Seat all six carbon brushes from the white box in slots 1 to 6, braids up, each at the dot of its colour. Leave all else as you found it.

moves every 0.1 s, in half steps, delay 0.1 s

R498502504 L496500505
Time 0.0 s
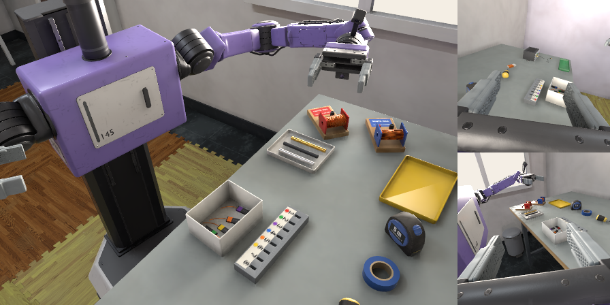C540 R404604370590513541543491410094e308651397 L548608427460508408408503540095e517629542

L495498502
R496502503 L495488497496500500500
L494472490490498497500
L493450481481496498500
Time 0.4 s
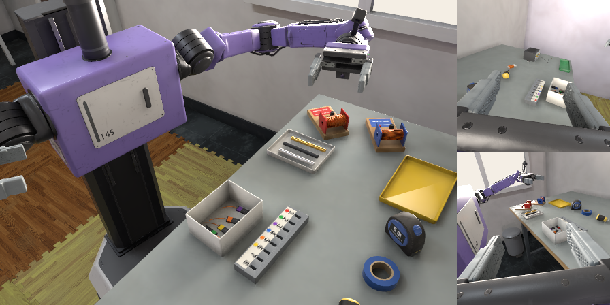C540 R404604370590513541543491410094e308651397 L548607426460507408408503540095e517629542

L494428471473494496500e523444484
R497500501 L495408460467490495500e527430480
L496392449462484495500
L498382439461478494500
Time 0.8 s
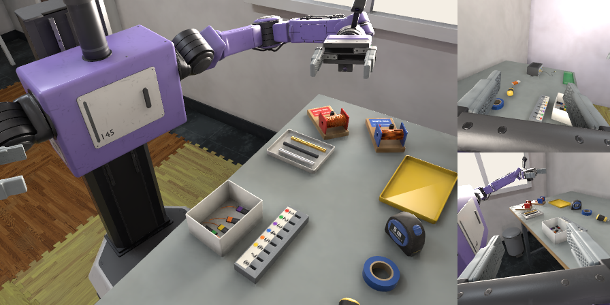C540 R404604370590513541543491410094e308651398 L548595421464495407407511535095e519624541

L502380428461472497500
L505388416466466497500
L508404406476460499500
L508430395488454501500
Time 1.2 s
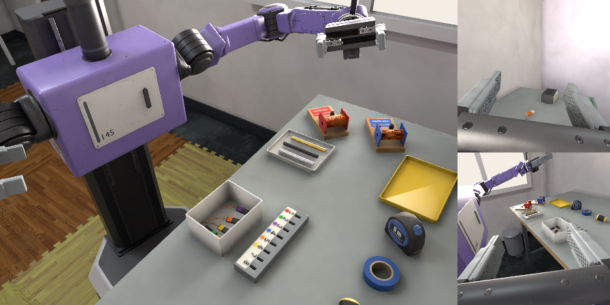C540 R404604370590513541543491410094e308651397 L549576409477476406404519519095e523614537

L505464385504452502500
R496502503 L495506376522452500500
L481548373541456498500
L462584380555464496500e519422396
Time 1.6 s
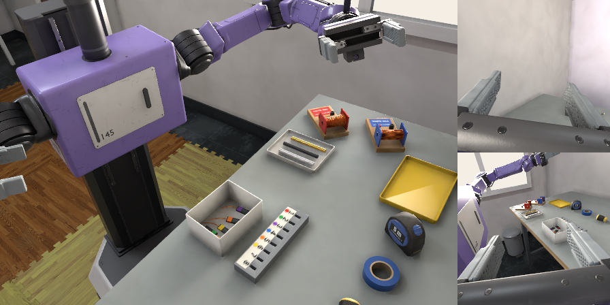C540 R404604370590513541543491410094e308651397 L550571390501478402402519495095e527601528

L438616393571474492500e515430392
L413650409583486489500e512442388
L384674431595502488500e506446385
L361682457597516487500e499450386
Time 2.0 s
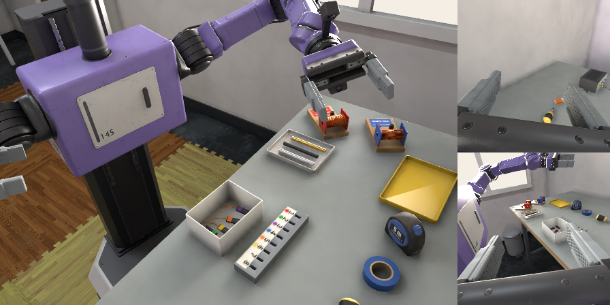C540 R404604370590513541543491410094e308651398 L541588372515514402404527489095e529590514

L343676484597530487500e495458391
L334664513594540490500e493466395
L334648536588548493500e492476401
L341624550579550498500
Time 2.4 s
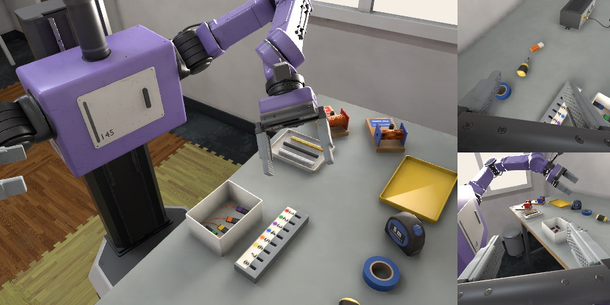C540 R404604370590513541543491410094e308651397 L518615369505560420407532518095e528583500

L354602558568550502500
L374578559556546505500
L398558555544540506500
L425538546533530505500
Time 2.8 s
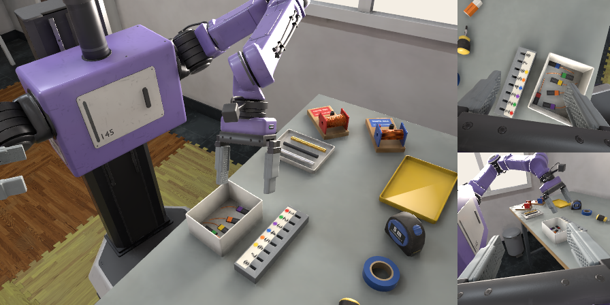C540 R404604370590513541543491410094e308651398 L496632377487585449416519551095e526579489

L452522530521520503500
hold
L489504508
L496502505502502501500
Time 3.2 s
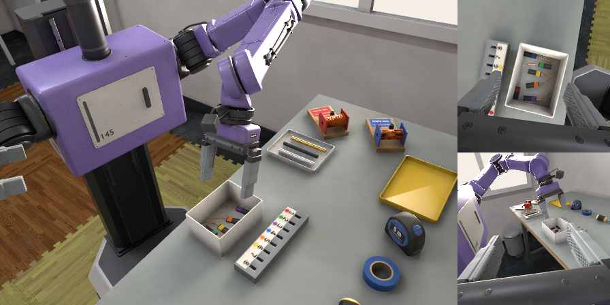C540 R404604370590513541543491410094e308651398 L488635382481590461422511562095e526579485

hold
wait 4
L498502504
L497502505
hold
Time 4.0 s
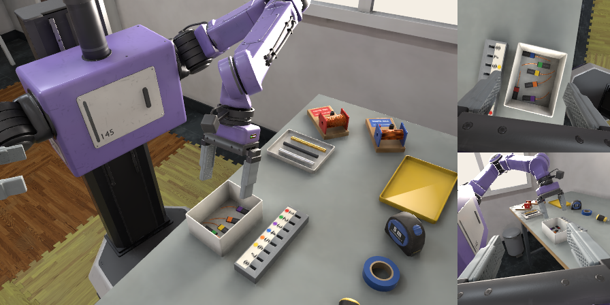C540 R404604370590513541543491410094e308651398 L488635382480590461423510563095e526579485

hold
hold
L495500502505488503460
L493500501510476507460
L487500500519458511460
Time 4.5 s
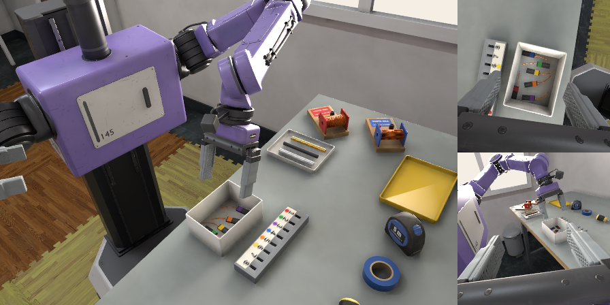C540 R404604370590513541543491410094e308651398 L488635383481590462422510562084e525579485

L482500500528442516463
L479498499537426520500
L475496497544414524500
L471496495552406525500
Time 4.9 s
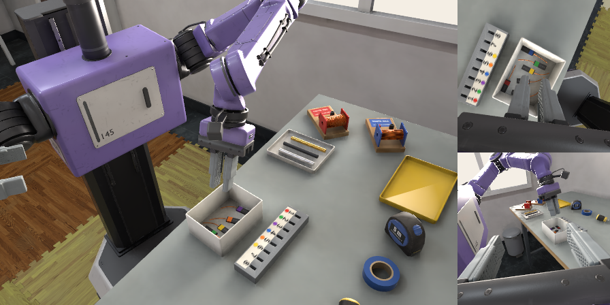C540 R404604370590513541543491410094e308651398 L486635382483593469408496538018e522575480

L470496492559402524500
L469494490566400521500
L470494488569402518500
L472498489571408514500
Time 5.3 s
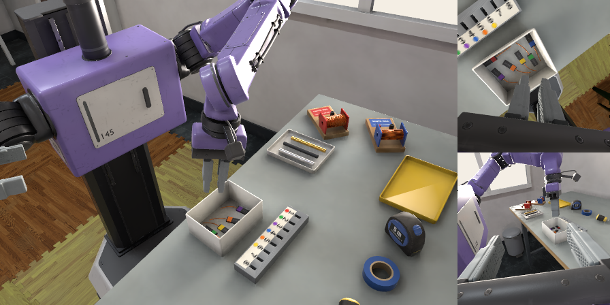C540 R404604370590513541543491410094e308651398 L482634381481598490404480483018e515571469

L475506488570418512500
L478524490561434507500
L482544491551448505500
L488554497534466503500
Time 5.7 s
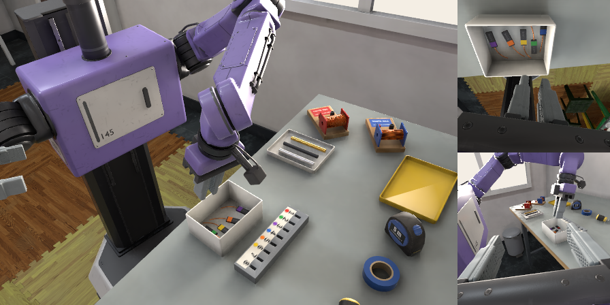C540 R404604370590513541542491410094e308651398 L478635378473595516425490435018e506573454

L494554499
L496538503
L498522504503498499500
hold
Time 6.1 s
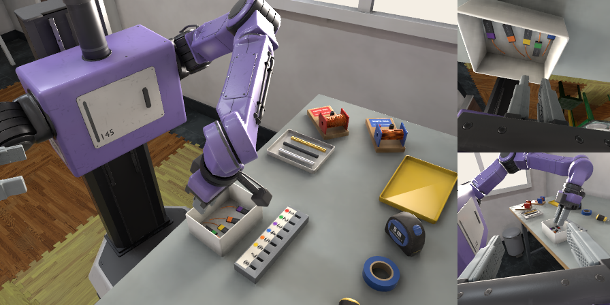C540 R404604370590513541543491410094e308651398 L477642377469591526435499424018e504578448

hold
hold
hold
hold
L496512505
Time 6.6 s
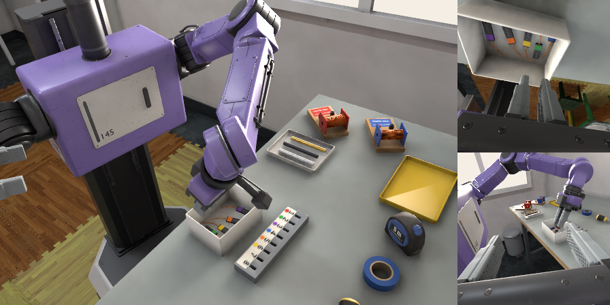C540 R404604370590513541543491410094e308651398 L477643377469591527435500424018e504578447

L495526506
L494544508
L494556508e502530481
L495564506e500534478
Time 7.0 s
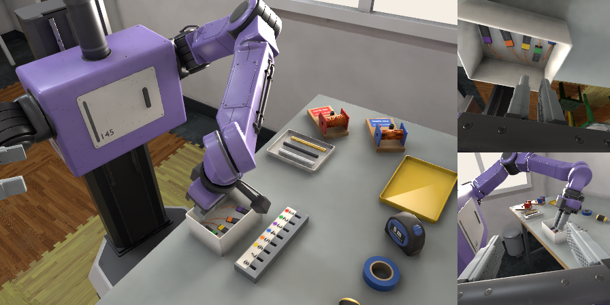C540 R404604370590513541543491410094e308651398 L476647378469591527435500424018e505579447

L497566505
L497558505
L497548505
L498534504
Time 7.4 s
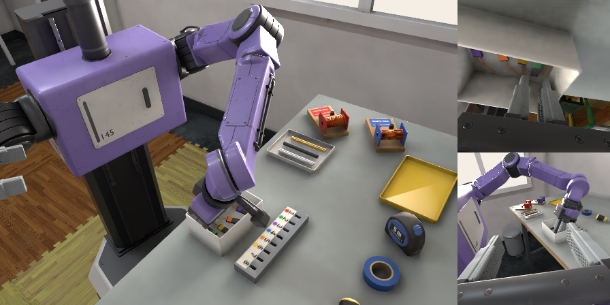C540 R404604370590513541543491410094e308651398 L476657378469591527435500424018e506583446

L498524504
hold
hold
hold
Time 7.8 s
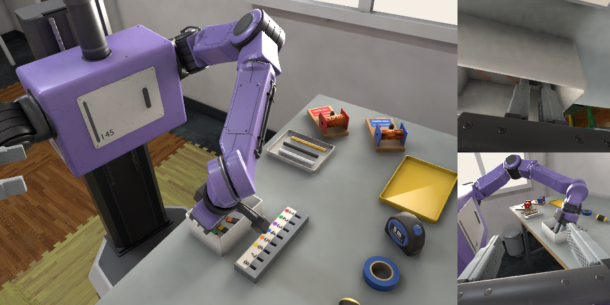C540 R404604370590513541543491410094e308651397 L476660378469591527435500424018e506585445

L498502504500500500490
hold
hold
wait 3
L498484504
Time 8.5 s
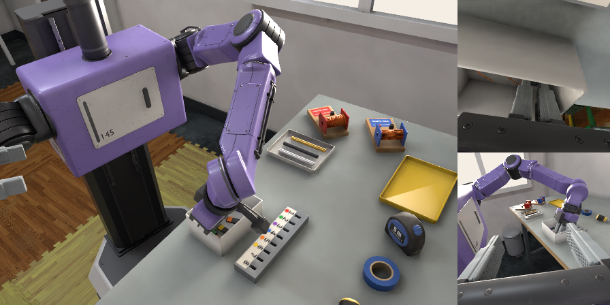C540 R404604370590513541543491410094e308651398 L476661378469591527435500424012e506585445

L498466504
L498440504
L497424505
L499414506498498499500
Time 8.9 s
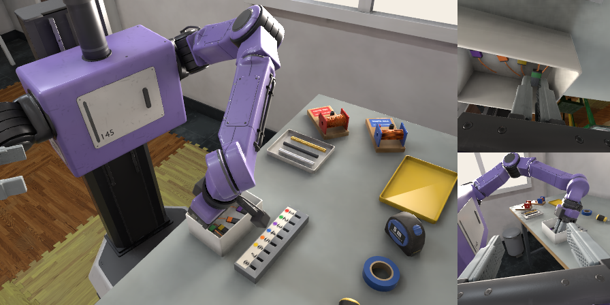C540 R404604370590513541543491410094e308651398 L476655378469591527435500424012e506583446

L506416510498494499500
L524432523497484496500
L545452540494470495500
L572476559492454494500
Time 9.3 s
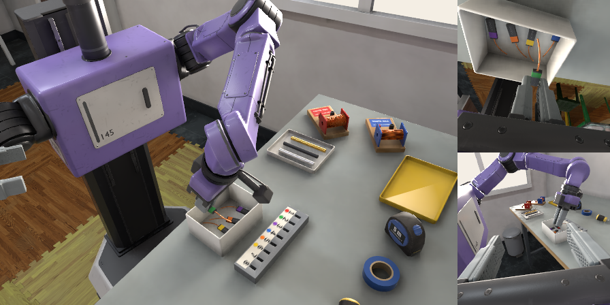C540 R404604370590513541543491410094e308651398 L478642379469592524439500421012e505577450

L593496574494442495500e564486602
L607520583496434498500
L611540587499430502500
L605558582504436506500
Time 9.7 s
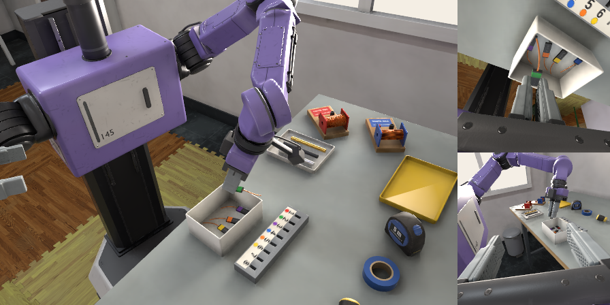C540 R404604370590513541543491410094e308651397 L493641390466593510466498406012e515573467

L592572571506444510500
L568576553506458510500
L543578534504474506500
L522568519504486502500
